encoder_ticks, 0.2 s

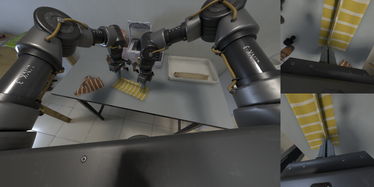R joints 104 6 -123 95 -54 18 121, 497 -62 43, -11 7 -99, 84 -53 -13, 4. L joints 101 -3 -132 60 -64 34 31, 608 108 43, -11 7 -99, -84 53 13, 2. Torso joints 628. Base. Head -5 58. Camera 119 -6 559, 53 -5 -85, -9 -100 0
3233,2120,654,3126,1432,2254,3426,4,3192,2011,551,2725,1316,2431,2404,2,628,0,0,2048,1990,2707

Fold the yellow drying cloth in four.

3226,2119,648,3114,1434,2256,3417,0,3176,2006,567,2697,1294,2420,2380,0,626,0,0,2048,1989,2706
